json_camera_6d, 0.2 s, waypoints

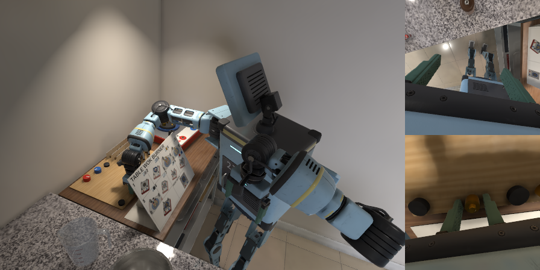R -361 282 1198, -10 83 54, 28 -50 82, 38. L 122 213 689, -10 83 54, -65 -47 60, 110. Base. Camera 1825, 10 -84 -54
{"right": {"position": [-0.361, 0.282, 1.198], "rotation": [-0.955, -0.236, 0.181, 0.279, -0.497, 0.822], "gripper": 0.038}, "left": {"position": [0.122, 0.213, 0.689], "rotation": [-0.756, 0.288, -0.587, -0.646, -0.470, 0.602], "gripper": 0.110}, "base": [0.000, 0.000, 0.000]}

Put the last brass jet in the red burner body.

{"right": {"position": [-0.361, 0.282, 1.198], "rotation": [-0.955, -0.236, 0.181, 0.279, -0.497, 0.822], "gripper": 0.018}, "left": {"position": [0.122, 0.214, 0.689], "rotation": [-0.756, 0.289, -0.587, -0.646, -0.470, 0.602], "gripper": 0.110}, "base": [0.000, 0.000, 0.000]}
